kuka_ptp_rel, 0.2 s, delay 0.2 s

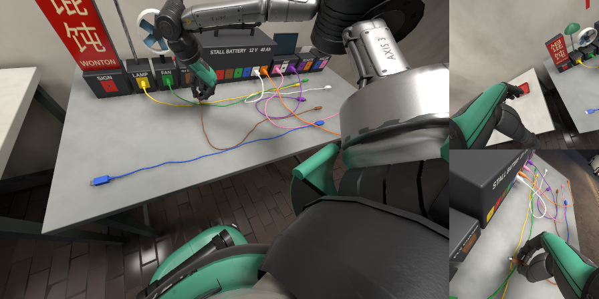R joints 124 40 -120 90 -86 95 -22, 558 -256 51, 15 19 -97, -36 -90 -23, 6, tips 14 35 125, 24 56 125, 6 56 125, -10 43 56, -22 42 51. L joints 140 59 -66 101 96 -114 43, 411 260 439, 0 0 -100, -100 0 0, 96, tips 15 12 123, 21 -106 124, 4 -106 125, -13 -107 122, -28 -104 102. Torso joints 176. Base. Head -34 46. Camera 155 -45 387, 41 -39 -82, -55 -82 12

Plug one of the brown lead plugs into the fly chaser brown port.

R: PTP_REL {A1 -0.68, A2 -1.20, A3 0.23, A4 -2.88, A5 0.01, A6 -0.09, A7 -1.59}
R: GRIP(0.0)
